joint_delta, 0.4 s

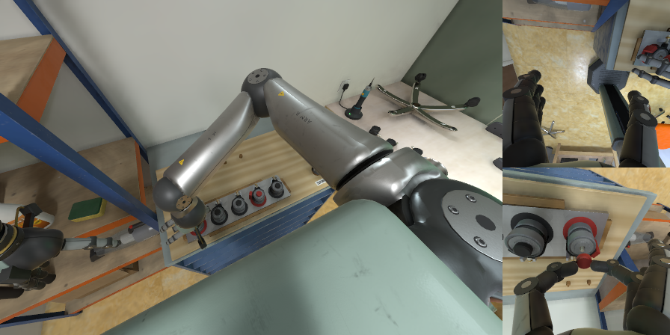R joints 91 0 -111 117 -70 -29 104, 388 76 953, 32 16 -94, -20 97 10, 16, tips 0 -20 129, 23 92 138, 0 13 131, -23 91 138. L joints 138 68 -129 142 -81 15 -111, 348 314 1105, 0 0 -100, 0 -100 0, 126, tips 0 76 145, 23 -74 147, 0 -74 147, -23 -74 147. Torso joints 834. Base. Camera 120 -29 1551, 52 -25 -81, -43 -90 0

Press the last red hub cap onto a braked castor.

R496499508471499547474485t500502499i500499500m500496499r500500500 L500500500500500500499500 B500500500
